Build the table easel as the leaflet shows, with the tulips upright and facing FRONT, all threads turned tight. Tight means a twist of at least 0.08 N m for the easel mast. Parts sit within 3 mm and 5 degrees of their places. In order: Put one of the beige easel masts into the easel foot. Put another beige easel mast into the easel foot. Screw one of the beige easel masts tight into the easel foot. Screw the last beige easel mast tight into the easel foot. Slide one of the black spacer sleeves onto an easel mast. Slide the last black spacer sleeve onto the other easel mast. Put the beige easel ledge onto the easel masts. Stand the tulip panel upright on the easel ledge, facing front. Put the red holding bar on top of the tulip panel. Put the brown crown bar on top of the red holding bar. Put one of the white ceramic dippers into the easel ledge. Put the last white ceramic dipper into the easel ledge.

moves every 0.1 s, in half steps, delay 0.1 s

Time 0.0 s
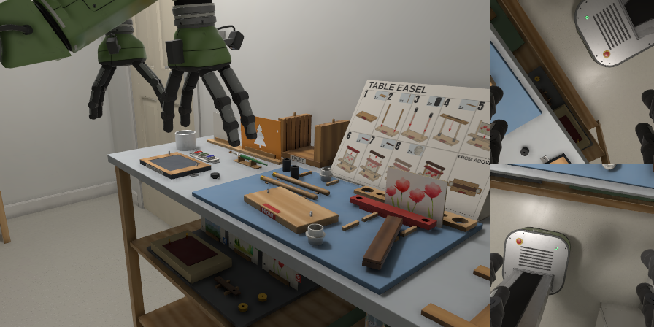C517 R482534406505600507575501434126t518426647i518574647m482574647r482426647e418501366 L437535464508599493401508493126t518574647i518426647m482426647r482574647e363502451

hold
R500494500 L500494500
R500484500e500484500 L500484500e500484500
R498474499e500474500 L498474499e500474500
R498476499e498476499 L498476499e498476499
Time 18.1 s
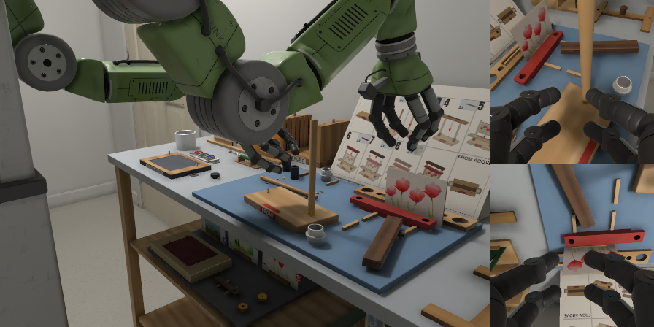C517 R568543426527594520442500581023t518481647i518519647m482519647r482481647e495519374 L517562459565571472452511413023t518520647i518481647m482481647r482520647e411508436

L498496520520506531500
L499498525520508531500
L499500531520510531500
L501504540519510533500
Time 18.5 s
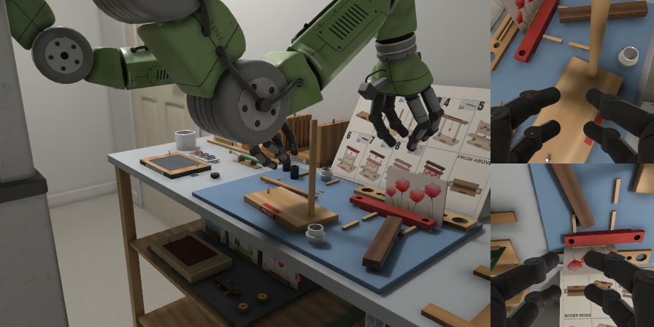C517 R568543426527594520442500581023t518481647i518519647m482519647r482481647e495519374 L516562464548585480445511417023t518520647i518481647m482481647r482520647e419505441

L502510549520512531500
L505518566519514529500
L505528583517516528500
L507530594517518528500
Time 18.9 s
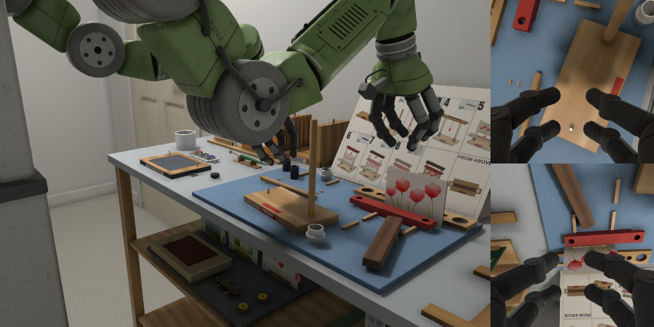C517 R568543426528594520442500581023t518481647i518519647m482519647r482481647e495519374 L517566477526596489435509424023t518520647i518481647m482481647r482520647e434504449

L509532597517520526500
L507532594515518525500
L505532587513518525500
L505536560510512515500
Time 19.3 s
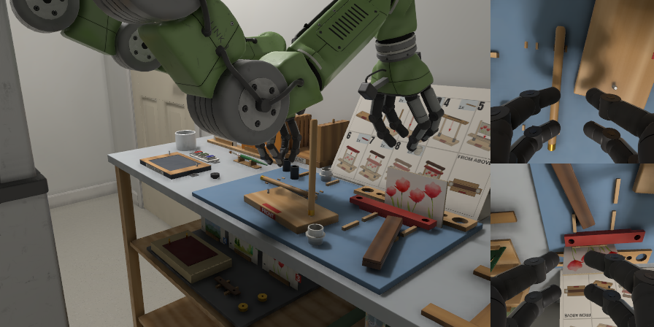C517 R568543426527594520442500581023t518481647i518519647m482519647r482481647e495519374 L518573498505600497424502435023t518520647i518481647m482481647r482520647e451502461

L502538528505506506500
L498530508
L498516499502500501500
L499506498
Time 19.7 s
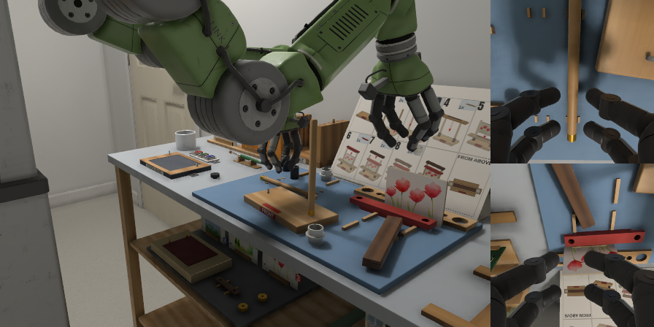C517 R568543426527594520442500581023t518481647i518519647m482519647r482481647e495519374 L519580504500600500421499438023t518520647i518481647m482481647r482520647e455502464

hold
hold
hold
L498510499
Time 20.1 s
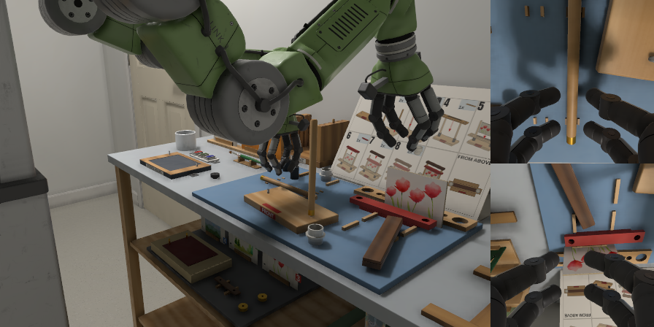C517 R568543426527594520442500581023t518481647i518519647m482519647r482481647e495519374 L519580504499600500421499438023t518520647i518481647m482481647r482520647e455502463

L498524499501500498500
L498534499
L496538499
L498530499
